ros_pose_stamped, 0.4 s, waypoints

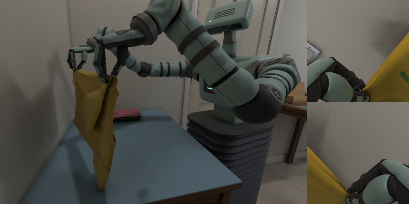R 738 -172 338, 27 5 -96, 95 18 27, 0, tips 13 30 105, 18 40 105, 2 40 104. L 666 203 338, 24 2 -97, -97 -5 -24, 0, tips 13 -30 105, 19 -42 106, 4 -41 105. Base. Camera 714 542 371, -41 -88 -25, -91 42 4
right_pose: {position: {x: 0.7376, y: -0.1723, z: 0.3377}, orientation: {x: 0.633, y: 0.762, z: 0.107, w: 0.086}}
right_gripper: {position: 0.0000}
right_thumb: {thumb_x: 0.0127, thumb_y: 0.0300, thumb_z: 0.1049}
right_index: {index_x: 0.0183, index_y: 0.0404, index_z: 0.1050}
right_middle: {middle_x: 0.0024, middle_y: 0.0399, middle_z: 0.1043}
left_pose: {position: {x: 0.6658, y: 0.2028, z: 0.3376}, orientation: {x: -0.721, y: 0.682, z: -0.081, w: 0.088}}
left_gripper: {position: 0.0000}
left_thumb: {thumb_x: 0.0128, thumb_y: -0.0301, thumb_z: 0.1054}
left_index: {index_x: 0.0187, index_y: -0.0421, index_z: 0.1056}
left_middle: {middle_x: 0.0039, middle_y: -0.0413, middle_z: 0.1054}
base: {forward: 0.0000, left: 0.0000, turn_left: 0.000}

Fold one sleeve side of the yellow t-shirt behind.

right_pose: {position: {x: 0.6998, y: -0.1796, z: 0.3043}, orientation: {x: 0.630, y: 0.762, z: 0.117, w: 0.091}}
right_thumb: {thumb_x: 0.0176, thumb_y: 0.0654, thumb_z: 0.0845}
right_index: {index_x: 0.0138, index_y: 0.0169, index_z: 0.0907}
right_middle: {middle_x: 0.0044, middle_y: 0.0299, middle_z: 0.0976}
left_pose: {position: {x: 0.6280, y: 0.1952, z: 0.3048}, orientation: {x: -0.725, y: 0.682, z: -0.065, w: 0.070}}
left_thumb: {thumb_x: 0.0175, thumb_y: -0.0676, thumb_z: 0.0838}
left_index: {index_x: 0.0145, index_y: -0.0166, index_z: 0.0904}
left_middle: {middle_x: 0.0043, middle_y: -0.0292, middle_z: 0.0979}
base: {forward: 0.0002, left: 0.0000, turn_left: 0.000}
